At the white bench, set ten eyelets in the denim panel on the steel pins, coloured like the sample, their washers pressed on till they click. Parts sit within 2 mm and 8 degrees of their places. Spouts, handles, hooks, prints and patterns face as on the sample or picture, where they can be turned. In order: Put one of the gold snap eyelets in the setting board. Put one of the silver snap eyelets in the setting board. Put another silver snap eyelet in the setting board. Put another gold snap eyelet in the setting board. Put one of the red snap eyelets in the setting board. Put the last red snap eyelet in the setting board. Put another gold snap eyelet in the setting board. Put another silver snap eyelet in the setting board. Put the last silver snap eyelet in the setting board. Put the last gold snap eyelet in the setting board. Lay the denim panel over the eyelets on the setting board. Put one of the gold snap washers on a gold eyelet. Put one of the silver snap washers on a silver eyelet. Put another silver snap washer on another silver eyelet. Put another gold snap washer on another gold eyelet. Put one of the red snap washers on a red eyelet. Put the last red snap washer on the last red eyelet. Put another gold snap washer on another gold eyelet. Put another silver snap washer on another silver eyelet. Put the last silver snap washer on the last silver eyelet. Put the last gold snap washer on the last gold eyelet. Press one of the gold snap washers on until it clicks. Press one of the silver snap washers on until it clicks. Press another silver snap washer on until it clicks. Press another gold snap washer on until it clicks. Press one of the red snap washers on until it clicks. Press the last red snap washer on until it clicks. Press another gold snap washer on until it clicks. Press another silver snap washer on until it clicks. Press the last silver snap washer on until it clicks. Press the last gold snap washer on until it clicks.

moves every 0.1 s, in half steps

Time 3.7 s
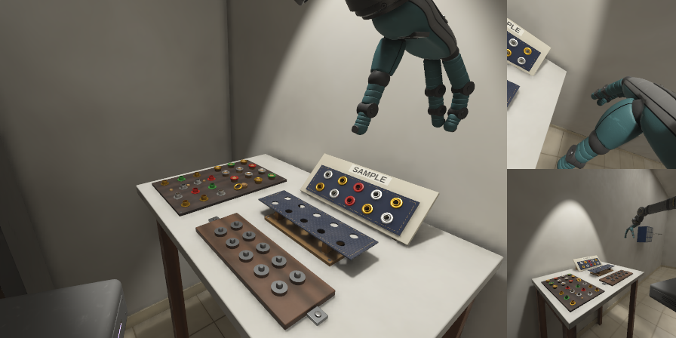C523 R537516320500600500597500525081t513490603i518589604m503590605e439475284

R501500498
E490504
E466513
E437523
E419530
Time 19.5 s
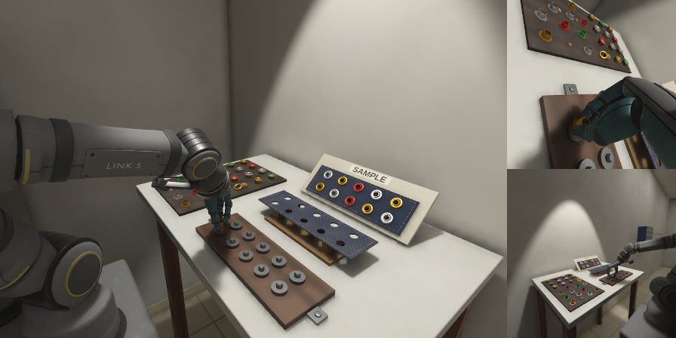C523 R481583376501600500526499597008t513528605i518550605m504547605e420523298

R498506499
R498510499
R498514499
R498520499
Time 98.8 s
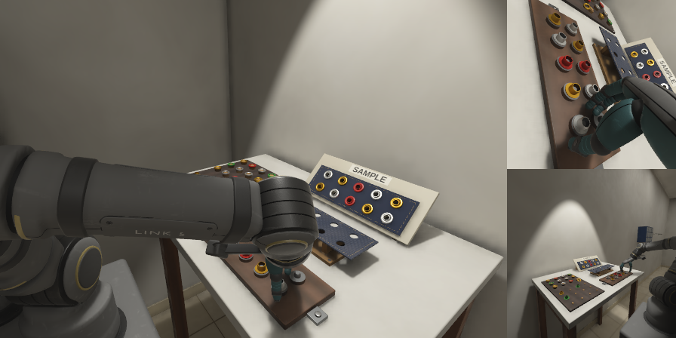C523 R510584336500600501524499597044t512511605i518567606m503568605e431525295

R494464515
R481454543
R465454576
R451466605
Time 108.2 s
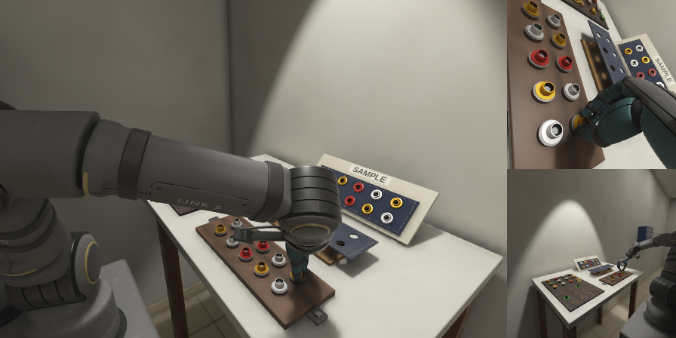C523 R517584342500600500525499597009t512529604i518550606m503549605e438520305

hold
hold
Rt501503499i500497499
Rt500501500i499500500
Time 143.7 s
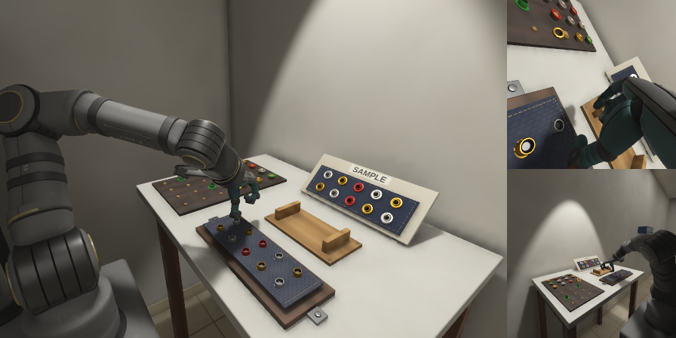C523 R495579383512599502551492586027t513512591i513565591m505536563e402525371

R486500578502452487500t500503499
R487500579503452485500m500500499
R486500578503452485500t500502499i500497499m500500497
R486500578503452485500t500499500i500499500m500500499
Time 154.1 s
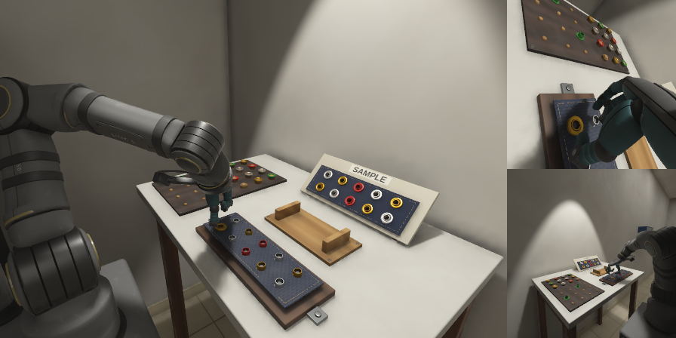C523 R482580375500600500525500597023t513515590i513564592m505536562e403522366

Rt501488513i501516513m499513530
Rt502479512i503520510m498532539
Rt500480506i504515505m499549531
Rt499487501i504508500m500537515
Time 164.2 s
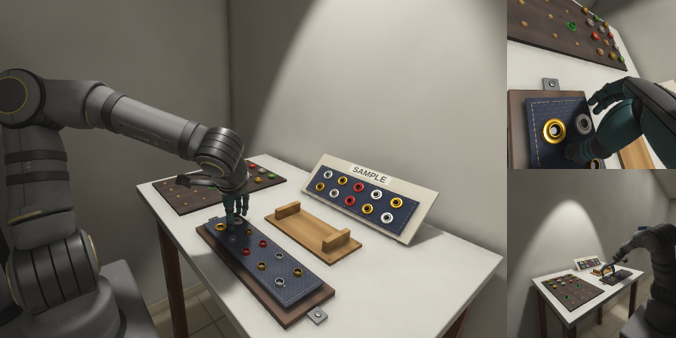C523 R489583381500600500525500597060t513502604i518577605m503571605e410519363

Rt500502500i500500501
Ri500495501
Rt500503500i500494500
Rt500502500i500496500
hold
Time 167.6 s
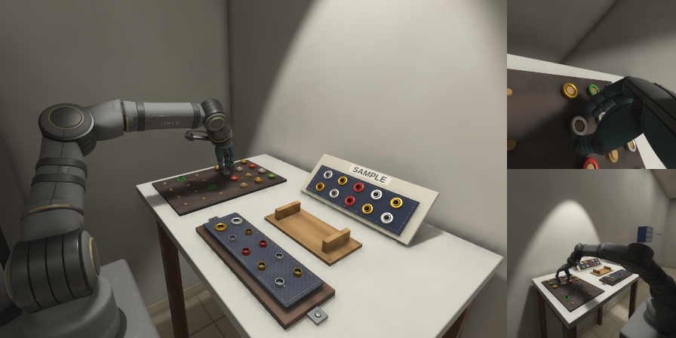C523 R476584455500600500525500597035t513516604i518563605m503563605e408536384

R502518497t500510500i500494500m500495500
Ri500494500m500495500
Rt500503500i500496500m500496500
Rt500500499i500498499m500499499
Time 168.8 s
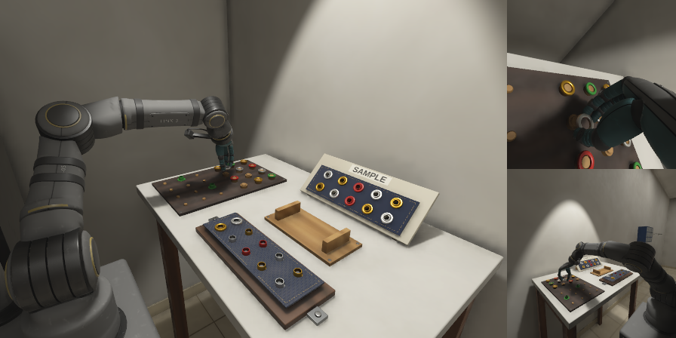C523 R477580451500600500525500597019t513524604i517555605m503555605e408534383

R516470381e479458448
R520482366e481458444
R519494361e483462446
R518498358e485468449
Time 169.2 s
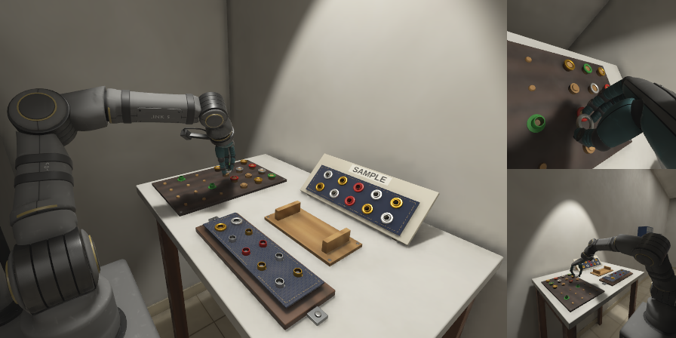C523 R480576432500600501525499597019t512524604i517555605m503555605e405527374

R518502358
R518502358
R518502358
R518500358
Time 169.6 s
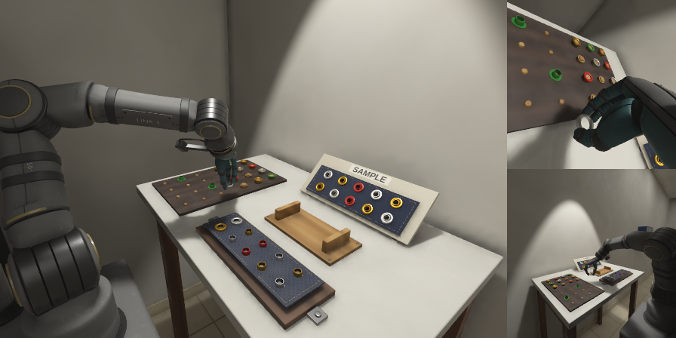C523 R482577409500600501525499597019t512524604i517555605m503555605e403523367

R518500358
R518500358
R518502358
R519504361
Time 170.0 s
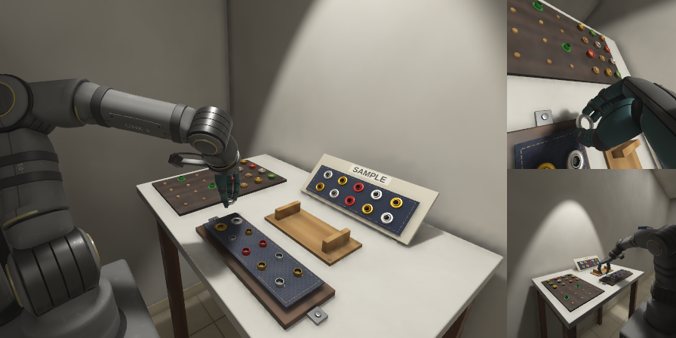C523 R485577387500600501525499597019t512524604i517555605m503555605e404520363

R519510371
R517514387e541488498
R511522419e535494503
R506526450
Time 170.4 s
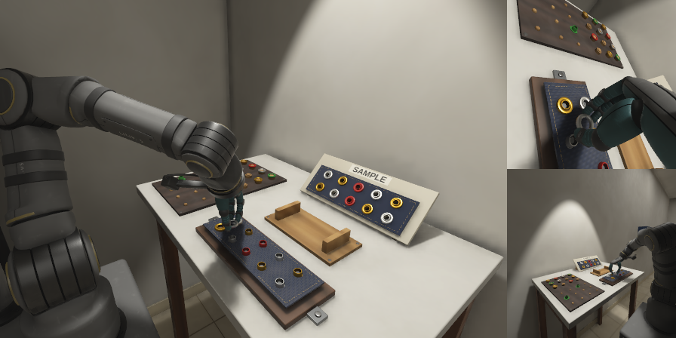C523 R488579368500600501525499597019t512524604i517555605m503555605e410518362

R504522478
hold
hold
hold
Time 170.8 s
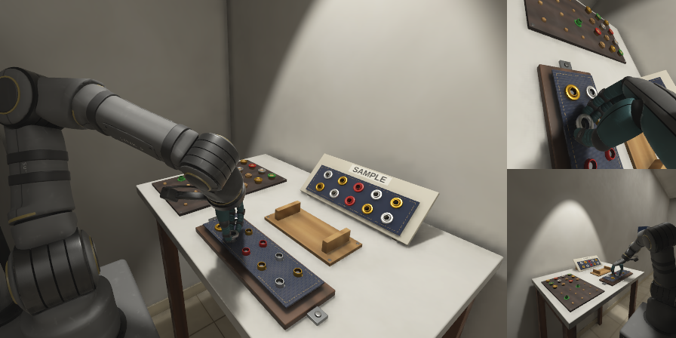C523 R488582365500600500525500597019t512524604i517555605m503555605e412518362

hold
R502500501
R502502501
R502506501
R502510501
R502512501
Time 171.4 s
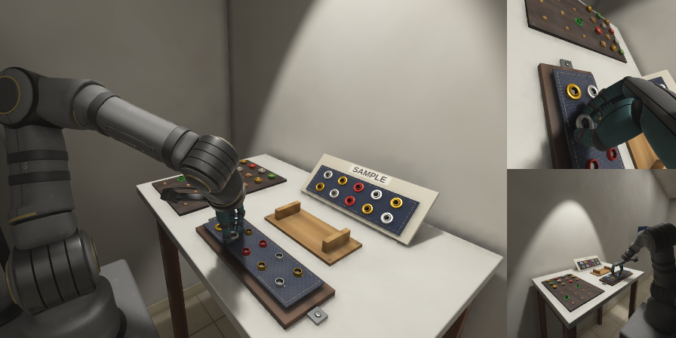C523 R488583365500600500525500597019t512524604i517555605m503555605e412518362

R502510501
R501508498
R501504498
hold
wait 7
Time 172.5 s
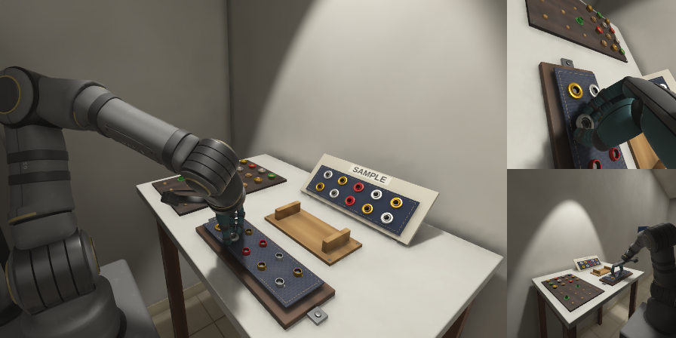C523 R488583365500600501525499597019t512524604i517555605m503555605e412518362

Rt501504499i500497499m500499500
Rt500499500i500501500m500501500
hold
Rt500498500i500502500m500502500
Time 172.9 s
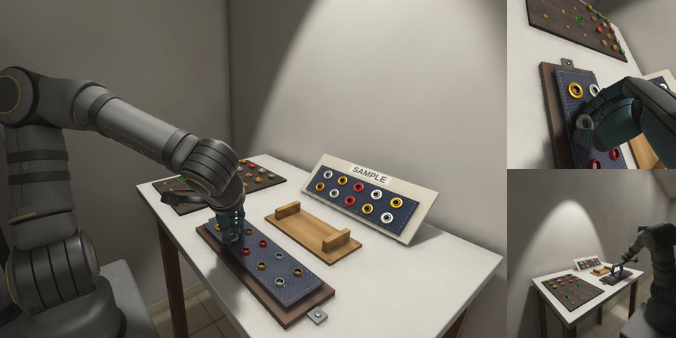C523 R488583365500600501525499597021t512523604i517555605m503556605e412518362

Rt500498500i500503500m500502500
Rt500496500i500504500m500504500
Rt500489500i500512500m500510500
Rt500481500i500519500m500517500
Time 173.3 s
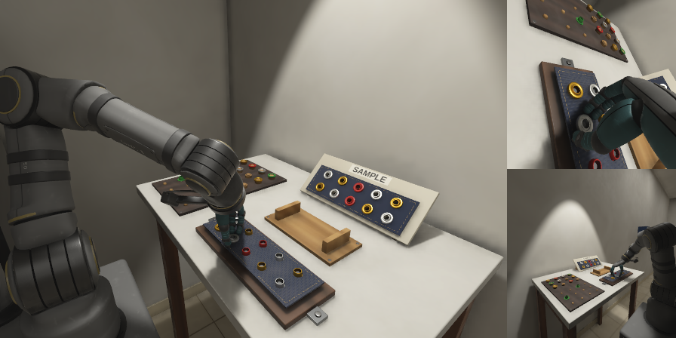C523 R488583365500600501525499597033t512517604i517562605m503563605e413518362

Rt501480500i500520500m501517500
Rt501488500i500516499m501514499
Rt500499501i500510499m501509500
Ri500499500
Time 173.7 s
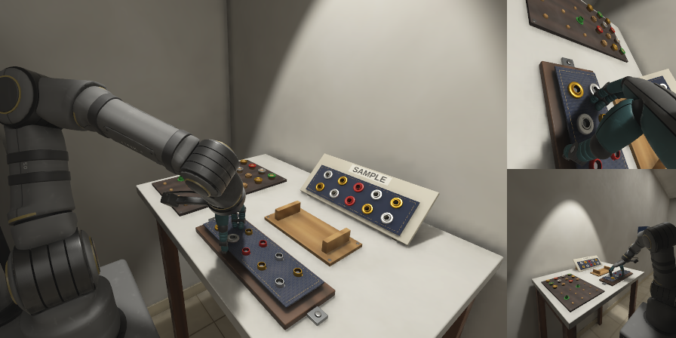C523 R488584365500600501525499597064t513503604i518581604m504578604e413518362

Rt500504500i500493501m500502501
Ri500492501m500500501
Rm500499501
Ri500497500m499498501
Ri500497500m499497501
Rm499496501
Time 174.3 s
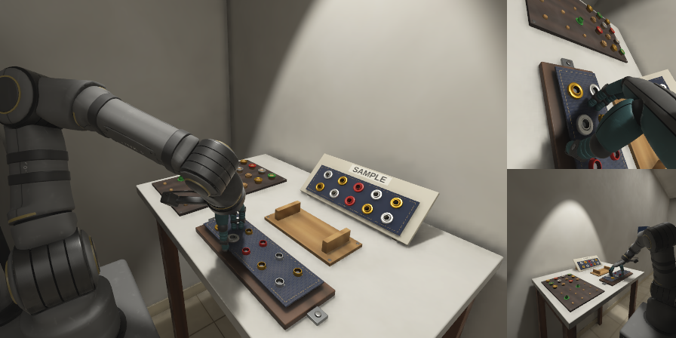C523 R488583365500600501524499597056t513507604i517571605m503577605e412518362

Ri500499500m500495500
Ri500501500m500494500
R503494500i500501500m500494500
R502482501
R506470519m500496500
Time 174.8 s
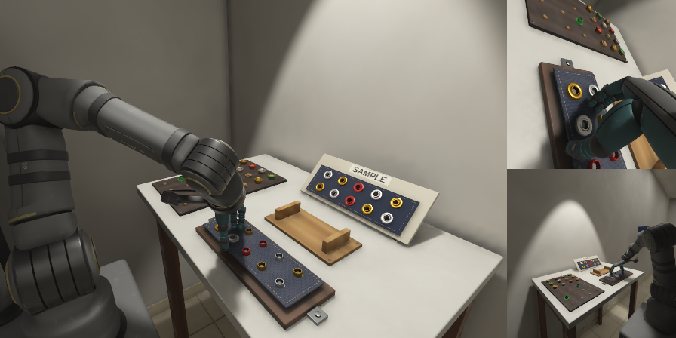C523 R488583365500600501525499597053t513507604i517572605m503572605e412518362

R509464549m500499500
R516468583m500501500
R522478610m500502500
R525488626
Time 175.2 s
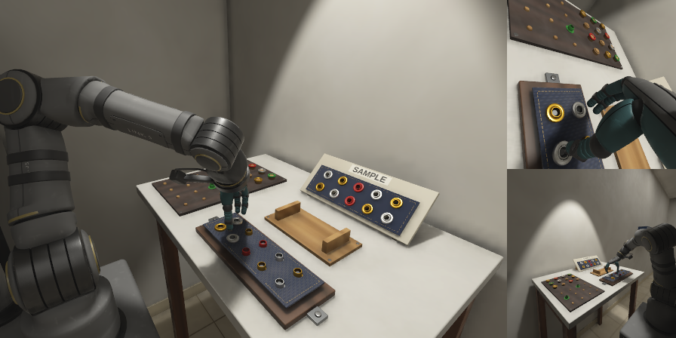C523 R490578376500600500525500597053t513507604i517572605m504571605e411519364

R526494635
R527498637
R527500640
R527500640
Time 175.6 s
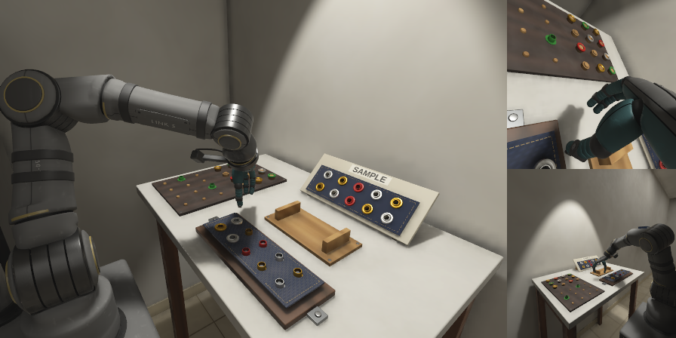C523 R494577398500600499524501597053t513507604i517572605m503572605e414519365

R527500640
R528500639
R528500639e540540564
R526504635500500500500
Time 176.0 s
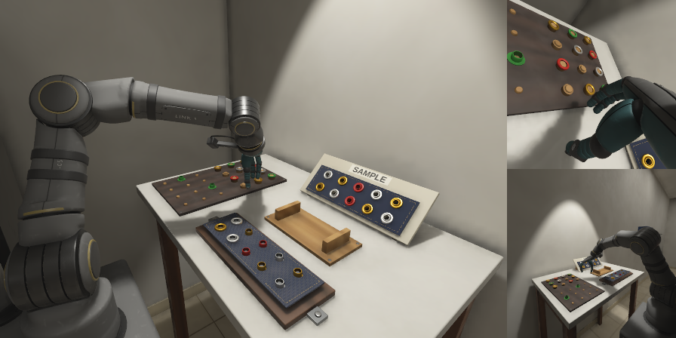C523 R498577420500600500524500597053t513507604i517572605m503572605e420523372

R527510627
R523520605
R517528576
R510528544
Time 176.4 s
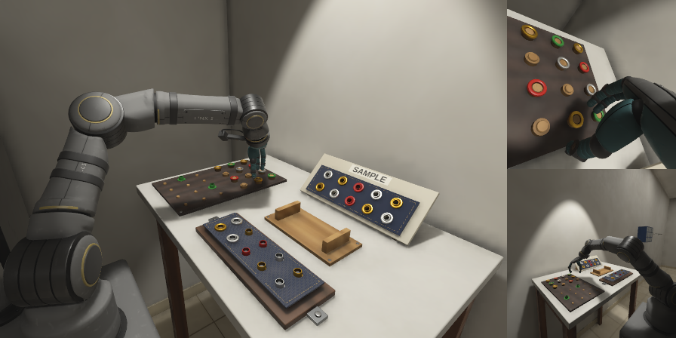C523 R502579438499600499524501597053t513507604i517572605m503572605e427531382

hold
hold
hold
hold
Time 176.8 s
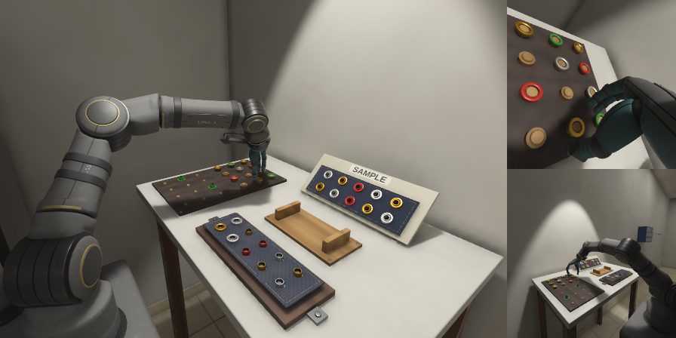C523 R502582441500600499524501597053t513507604i517572605m503572605e428532383

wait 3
R501498498
hold
hold
R502510497t500504500i500496500m500497500
R504522498t500510500i500491500m500491500
R504528498t500513500i500488500m500488500
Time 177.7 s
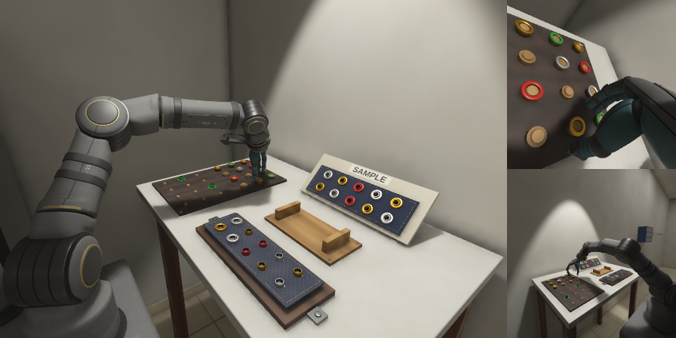C523 R502583441500600500525500597046t513510604i517568605m504569605e428532383

R503526500501500498500t500512500i500488500m500488500
R501516498t500510500i500489500m500488500
Rt500508500i500495500m500495500
R501502498t500502500i500496500m500496500
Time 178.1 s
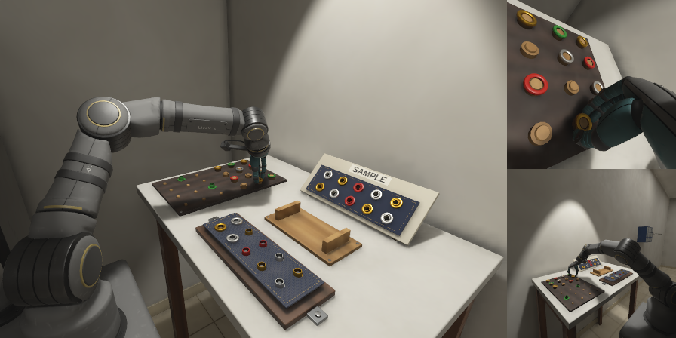C523 R502586441500600500525500597022t513522605i517556606m504555605e428532383

Ri500498499m500500499
Rt500504499i500495499m500498499
R501500498t501508498i500494498m500498499
R501492498
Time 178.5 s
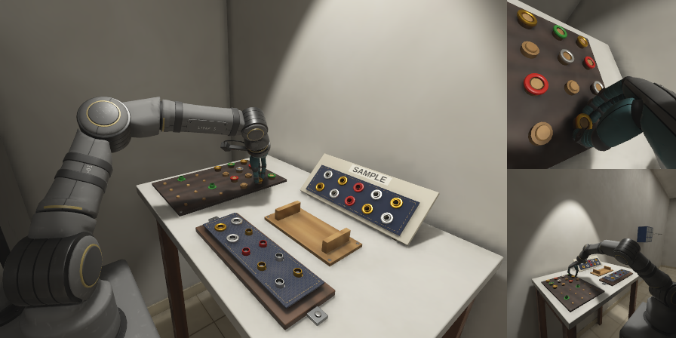C523 R502586441500600500524500597020t513523604i518555605m503555605e428532383

R501482496t500509498i500493499m500496500e497500500
R501464488m500496499
R499452474
R496450440t501509498
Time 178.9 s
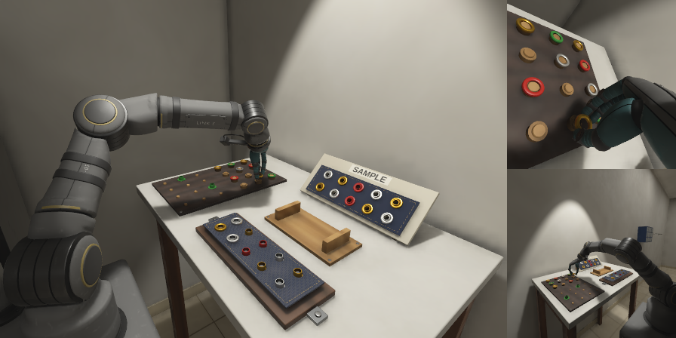C523 R502581439501600500524500597019t513523604i518554606m503554605e427531382

R492458405
R489472374e469448441
R489484361e468450438
R488494356e471456437
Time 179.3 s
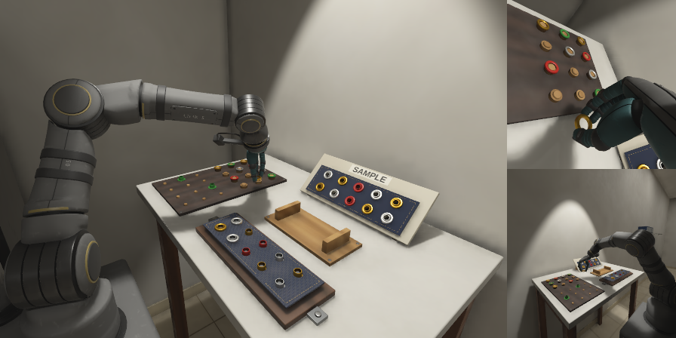C523 R501576420501600501525499597019t513523604i518554606m503554605e422524374

R486500355499500502500e474462437
R486502355e478470442
R486502355e479478453
R487502353e483484466
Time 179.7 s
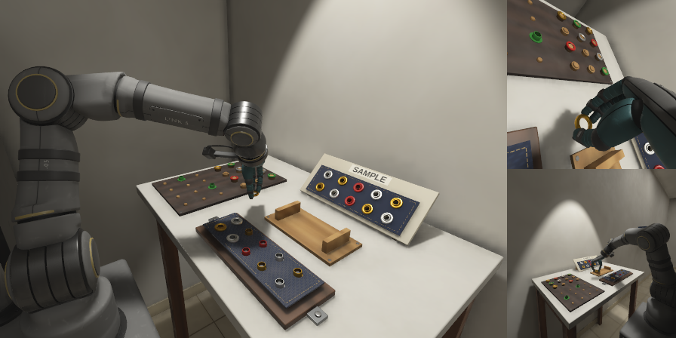C523 R498576397501600501525499597019t513523604i518554606m503554605e418518364

R488504356e488490476
R488508366
R489514381
R493520414
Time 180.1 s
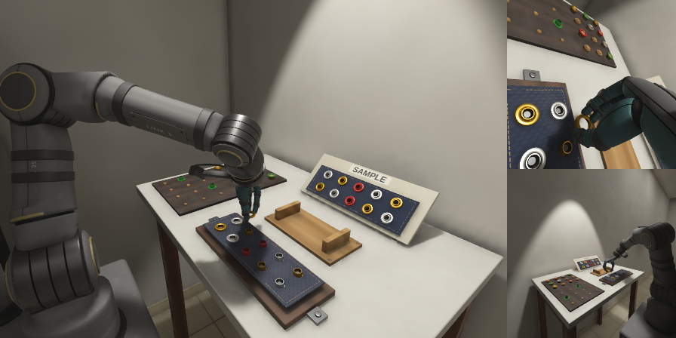C523 R496578376500600501525499597019t513523604i518554606m503554605e417516360

R497526446
R499522474
hold
hold
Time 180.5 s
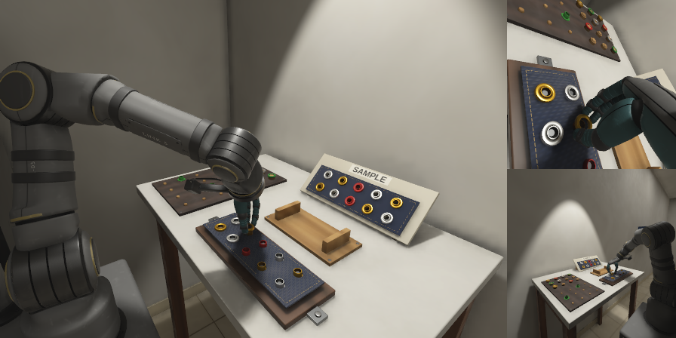C523 R496581371500600500525500597019t513523604i518554606m503554605e418516359

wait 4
R502500501
hold
hold
R503502502
R504502505
R505504504t502509498i499493498
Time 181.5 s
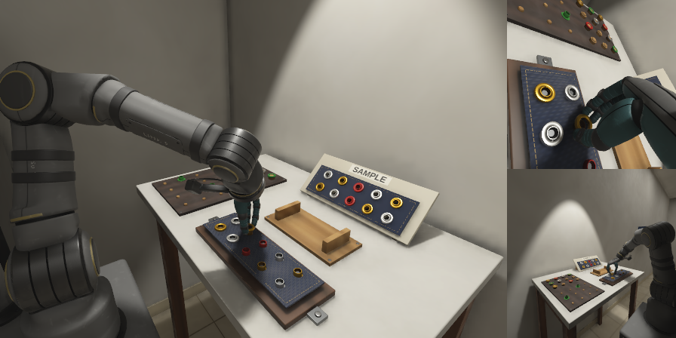C523 R496581371500600500525500597019t513523604i518554606m503554605e418516359

R503504502
R502506501
R502508501
R502510501
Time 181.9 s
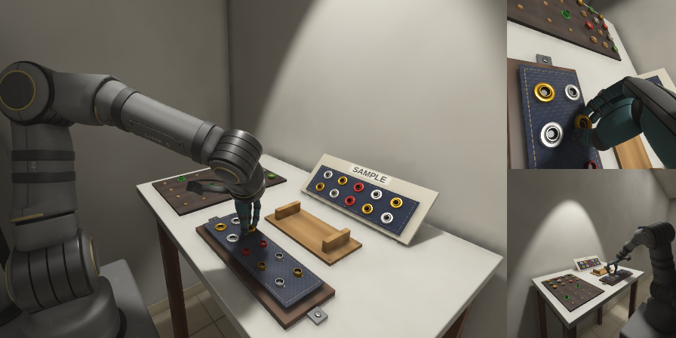C523 R496582372500600500525500597019t514522604i518554606m503554605e419516359

R503512500
hold
hold
Rt499510498m500498500
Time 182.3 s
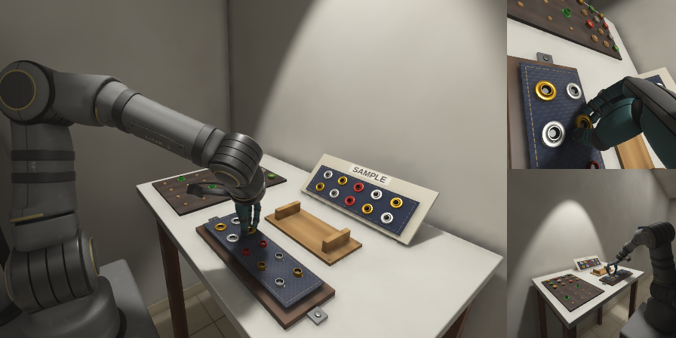C523 R496583372500600500525500597019t514522604i518554606m503553605e419515358

hold
hold
hold
hold
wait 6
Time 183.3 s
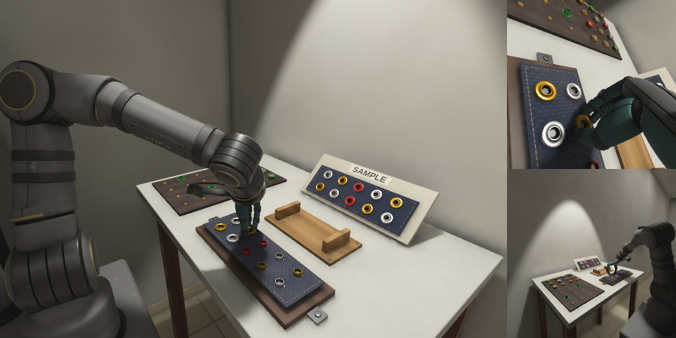C523 R496583372500600500525500597019t514523605i518554606m503554605e419515358

Rt498509497m501498499
hold
hold
hold
